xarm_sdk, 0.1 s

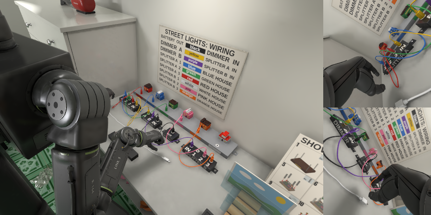R 355 -238 76, 23 -39 -89, 94 -13 30, 15, tips 13 20 104, 13 59 105, 6 37 62, -9 34 55, -18 33 50. L 485 188 74, 37 26 -89, -93 12 -35, 14, tips 12 -20 104, 12 -58 105, 5 -37 62, -8 -34 55, -18 -32 50. Base. Camera -92 -499 701, 68 39 -62, 53 -85 5
right.set_servo_cartesian([354.7, -238.3, 75.6, 161.4, 19.7, 75.5])
right.set_gripper_position(157)
right.move_thumb(12.9, 20.3, 104.5)
right.move_index(12.7, 58.6, 105.1)
right.move_middle(5.6, 36.8, 62.2)
right.move_ring(-8.7, 33.9, 55.2)
right.move_little(-17.9, 32.6, 49.9)
left.set_servo_cartesian([485.2, 187.6, 74.1, -158.4, 16.6, -91.0])
left.set_gripper_position(151)
left.move_thumb(12.4, -20.4, 104.3)
left.move_index(12.4, -57.8, 105.3)
left.move_middle(5.4, -36.7, 62.2)
left.move_ring(-8.4, -33.9, 55.5)
left.move_little(-18.0, -32.4, 49.8)
base.move(0.0, 0.0, 0.0)

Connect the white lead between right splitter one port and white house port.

right.set_servo_cartesian([341.4, -263.4, 55.6, 168.1, 31.3, 74.1])
right.set_gripper_position(155)
right.move_thumb(13.3, 21.1, 104.5)
right.move_middle(5.5, 37.0, 61.8)
right.move_ring(-8.8, 33.9, 54.9)
right.move_little(-17.4, 32.7, 49.3)
left.set_servo_cartesian([467.5, 197.9, 54.4, -164.4, 27.9, -94.5])
left.set_gripper_position(153)
left.move_thumb(12.4, -20.2, 104.3)
left.move_index(12.7, -57.5, 105.7)
left.move_middle(5.3, -36.7, 61.5)
left.move_ring(-8.5, -33.8, 54.8)
left.move_little(-17.8, -32.4, 49.8)
